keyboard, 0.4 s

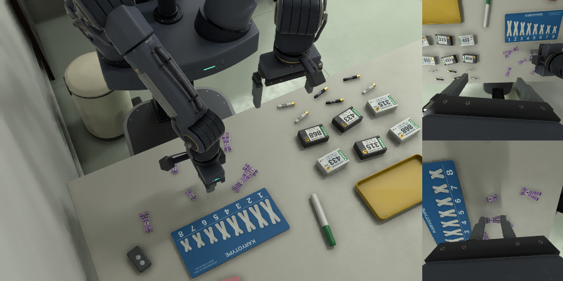R -31 977 496, 0 100 0, -44 0 90, 34. L 139 764 594, 0 100 0, -95 0 -32, 110. Camera 1021, -2 85 53, 100 2 0

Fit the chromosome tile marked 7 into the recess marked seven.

R> a11 f1 s83 q1 x3
